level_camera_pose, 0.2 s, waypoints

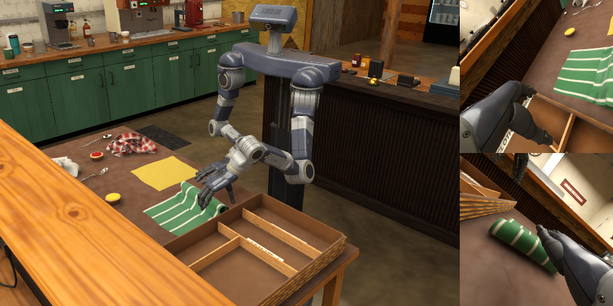R -61 921 1529, -34 88 -33, -63 -47 -62, 28, tips 56 104 74, 26 140 101, 4 153 102, -17 145 98, -40 123 85. L -40 792 1220, 0 100 0, 99 0 16, 94, tips 15 8 124, 21 -102 126, 4 -101 126, -13 -102 122, -27 -97 106. Base. Camera 964, 0 44 90, 100 0 0
R485730632466588467437453438028t500500500i500500500m500500500r500500500l500500500 L490698555500600500599500516094t500500500i500500500m500500500r500500500l500500500 B500500500

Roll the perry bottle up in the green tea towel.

R484733631466588467437453438028i500503496 Ll499497498
